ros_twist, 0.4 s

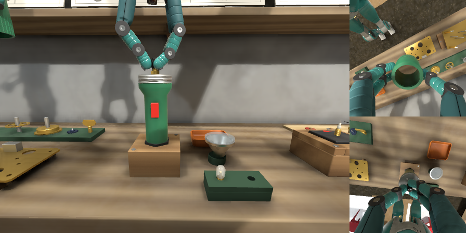R 445 35 182, 0 2 -100, 15 -99 -2, 1, tips 0 -9 146, 12 8 147, -12 9 147. L 402 239 248, 0 0 -100, 52 85 0, 51, tips 0 35 145, 12 -33 147, -12 -33 146. Base. Head 0 14. Camera 188 0 154, 97 0 -24, 0 -100 0

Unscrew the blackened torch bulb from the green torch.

right_twist: {linear: {x: -0.007, y: -0.005, z: -0.001}, angular: {x: 0.00, y: -0.02, z: 1.86}}
right_gripper: {position: 0.000}
right_thumb: {thumb_x: 0.000, thumb_y: 0.007, thumb_z: -0.001}
right_index: {index_x: 0.000, index_y: -0.003, index_z: -0.001}
right_middle: {middle_x: 0.000, middle_y: -0.003, middle_z: -0.002}
left_twist: {linear: {x: 0.000, y: 0.000, z: 0.000}, angular: {x: 0.00, y: 0.00, z: 0.00}}
left_gripper: {position: 0.036}
left_thumb: {thumb_x: 0.000, thumb_y: 0.000, thumb_z: 0.000}
left_index: {index_x: 0.000, index_y: 0.000, index_z: 0.000}
left_middle: {middle_x: 0.000, middle_y: 0.000, middle_z: 0.000}
cmd_vel: {linear: {x: 0.000, y: 0.000}, angular: {z: 0.000}}
head: {pan: 0.00, tilt: 0.00}
